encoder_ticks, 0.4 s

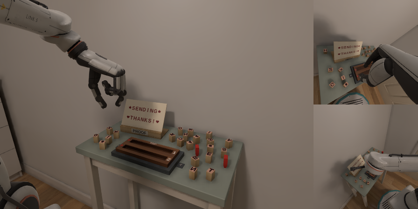R joints -50 -14 114 -64 88 59, 424 240 1007, 1 0 -100, 90 -44 1, 15, tips 22 40 175, 22 90 177, 9 62 104, -14 57 93, -30 56 84. Torso joints 352. Base. Camera 115 -397 1238, 60 73 -33, 77 -64 -3
1477,1886,3341,1323,3048,2719,15,22,40,175,22,90,177,9,62,104,-14,57,93,-30,56,84,352,0,0,2048

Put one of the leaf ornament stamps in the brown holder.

1433,1926,3371,1307,3077,2856,22,21,36,177,21,96,178,9,62,105,-14,57,94,-29,56,84,352,0,0,2048
